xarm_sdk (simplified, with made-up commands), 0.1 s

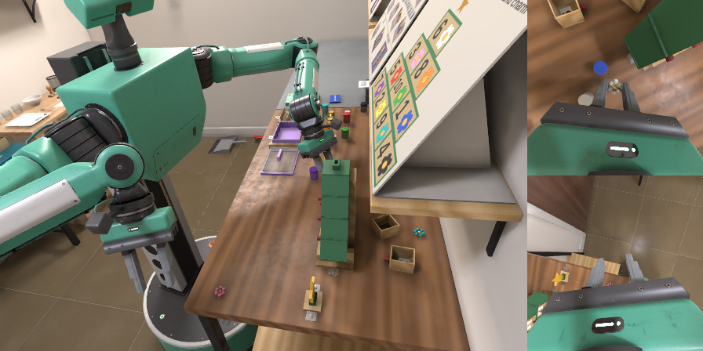R 408 -426 247, 24 -35 -91, -84 -55 -1, 40. L 545 152 84, 38 -19 -91, -45 -89 0, 27. Base. Camera 781 -629 697, -41 69 -59, 90 41 -14
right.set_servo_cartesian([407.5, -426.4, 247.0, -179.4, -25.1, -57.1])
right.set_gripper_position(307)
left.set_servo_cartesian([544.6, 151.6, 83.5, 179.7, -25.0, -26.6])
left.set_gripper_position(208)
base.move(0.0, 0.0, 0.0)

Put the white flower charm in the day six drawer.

right.set_servo_cartesian([407.6, -426.7, 246.8, -179.4, -25.0, -57.1])
left.set_servo_cartesian([604.1, 171.3, 81.8, 180.1, -25.4, -16.9])
left.set_gripper_position(1)
base.move(0.1, 0.0, 0.0)
